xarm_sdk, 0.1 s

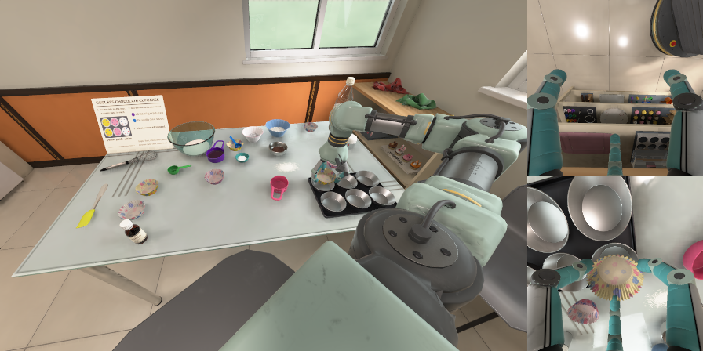R 303 -545 68, 0 0 -100, 96 29 0, 71, tips 0 -43 146, 38 21 146, -38 21 146. L 67 622 140, 0 0 -100, -1 -100 0, 142, tips 0 82 147, 71 -41 147, -71 -41 147. Base. Head -40 45. Camera 84 -52 547, 54 -46 -70, -64 -77 0
right.set_servo_cartesian([303.1, -545.3, 68.0, 179.9, 0.1, 106.7])
right.set_gripper_position(424)
right.move_thumb(0.0, -43.3, 146.0)
right.move_index(37.7, 21.4, 146.2)
right.move_middle(-38.2, 21.4, 146.2)
left.set_servo_cartesian([67.0, 621.8, 140.4, -179.9, 0.0, -0.4])
left.set_gripper_position(850)
left.move_thumb(0.0, 82.0, 146.6)
left.move_index(71.1, -41.0, 146.5)
left.move_middle(-71.1, -41.0, 146.5)
base.move(0.0, 0.0, 0.0)
head.move(-40.0, 44.7)

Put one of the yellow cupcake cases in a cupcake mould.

right.set_servo_cartesian([303.1, -544.8, 47.8, 179.8, 0.1, 106.6])
right.set_gripper_position(338)
right.move_thumb(0.0, -39.3, 146.0)
right.move_index(31.7, 17.4, 145.2)
right.move_middle(-32.2, 17.4, 145.2)
left.set_servo_cartesian([66.8, 621.7, 140.5, -179.9, 0.0, -0.4])
base.move(0.1, 0.1, 0.0)
head.move(-39.9, 44.7)
